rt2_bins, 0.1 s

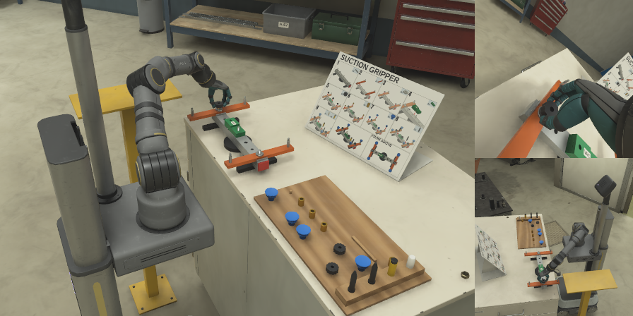R 427 449 985, -2 1 -100, 100 5 -2, 25, tips 14 20 104, 21 58 105, 5 58 105. Base. Camera -215 -1050 1885, 35 74 -57, 90 -43 1

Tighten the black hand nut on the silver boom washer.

0 128 128 128 128 128 120 175 128 126 128 128 129 128 128 130 128 128 128 128
